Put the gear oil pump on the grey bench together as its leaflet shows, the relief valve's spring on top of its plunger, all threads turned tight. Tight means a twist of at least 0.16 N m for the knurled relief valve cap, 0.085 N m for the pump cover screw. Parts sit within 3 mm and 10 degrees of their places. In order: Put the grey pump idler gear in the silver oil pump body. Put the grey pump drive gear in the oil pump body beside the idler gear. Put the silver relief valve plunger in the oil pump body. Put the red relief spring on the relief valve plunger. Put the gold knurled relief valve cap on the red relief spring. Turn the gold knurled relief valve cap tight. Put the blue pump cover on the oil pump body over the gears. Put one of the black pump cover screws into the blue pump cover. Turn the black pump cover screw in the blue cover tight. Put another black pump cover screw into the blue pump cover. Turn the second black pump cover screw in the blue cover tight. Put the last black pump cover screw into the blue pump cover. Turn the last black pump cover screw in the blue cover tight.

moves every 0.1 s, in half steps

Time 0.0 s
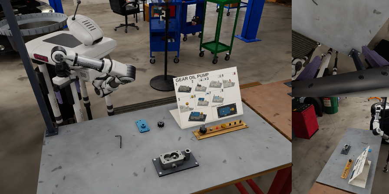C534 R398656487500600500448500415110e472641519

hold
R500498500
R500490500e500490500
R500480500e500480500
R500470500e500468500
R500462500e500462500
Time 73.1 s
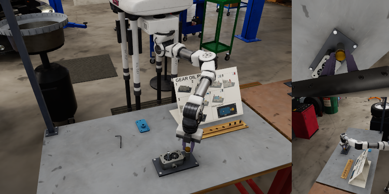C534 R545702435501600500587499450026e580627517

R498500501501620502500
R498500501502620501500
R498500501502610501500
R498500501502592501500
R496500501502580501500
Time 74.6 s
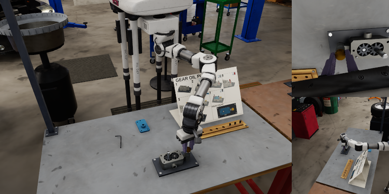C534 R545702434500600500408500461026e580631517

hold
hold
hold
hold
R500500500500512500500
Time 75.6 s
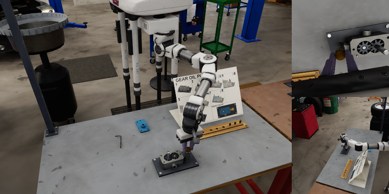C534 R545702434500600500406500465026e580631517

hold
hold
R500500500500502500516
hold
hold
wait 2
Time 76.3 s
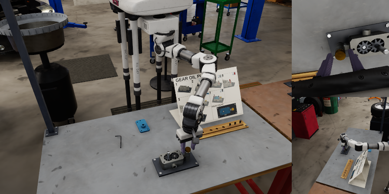C534 R545702434500600500406500466042e580631517

hold
R499488502
R495468505500496500500
R479458522500484500500
R457466547500466500500
R436484570500448500500
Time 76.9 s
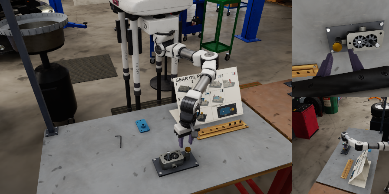C534 R541695439500600500410500456042e583626519

R425496581500438500500
R420506586500436500500
R419512589500434500500
R419514589500434500500
R417516589501434502500
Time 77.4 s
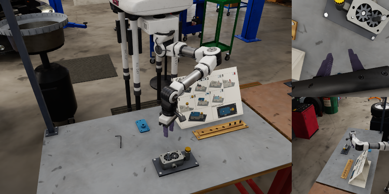C534 R522697460501600499447500415042e586622522

R417514589501434502500
R419514589501434502500
R419516589502434499500
R420518586502434499500
R425520581501438502500
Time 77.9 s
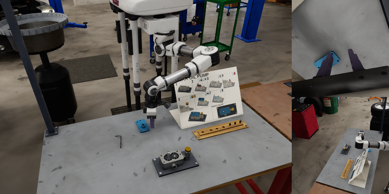C534 R502701483501600500500500400042e581620519

R435522572501444502500
R450526558500458500500
R463530539500474500500
R479526520500488500500
R492514508
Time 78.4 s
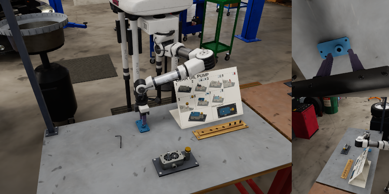C534 R490707496501600500531500405042e575623514

hold
hold
hold
R502522501501500502500
R504542505
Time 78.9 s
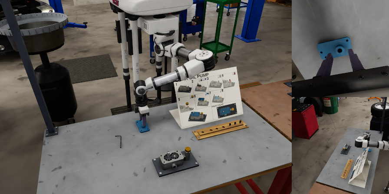C534 R491710496500600500532500405042e575624514

R504550505
R501540502
R500524500
hold
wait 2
R500498500500500500460
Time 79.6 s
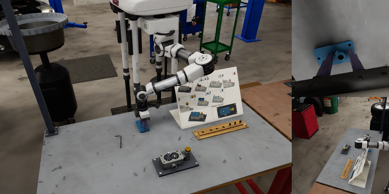C534 R491717497500600500532500405042e575628513

R500500500500500500460
R500500500500500500460
R500500500500500500460
hold
hold
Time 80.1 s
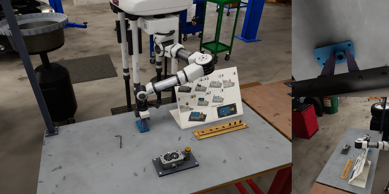C534 R491717497500600500532500405028e575628513

R501488498500502500500
R504466493500508500500
R511446474500522500500
R522438452500540500500
R532438427500554500500
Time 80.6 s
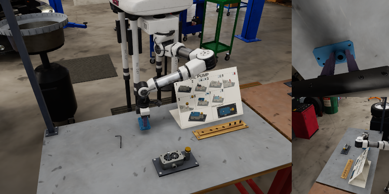C534 R494707490500600500513500401028e576623515

R540442412500562500500
R545448400500566500500
R546454398500568500500
R548458395500568500500
R548460395500568500500
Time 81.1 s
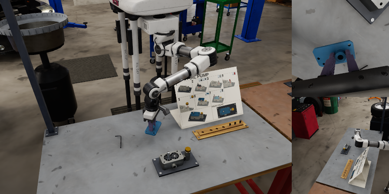C534 R505695465500600500457500410028e578619516

R548458395500566500500
R546458396500566500500
R546462396500568500500
R546468396499568498500
R543482401498564499500
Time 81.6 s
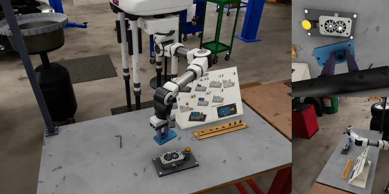C534 R516685439500600501415500447028e571621512

R538500413498556501500
R529520434500542500500
R518534462499526498500
R505532482498512499500
R501520496
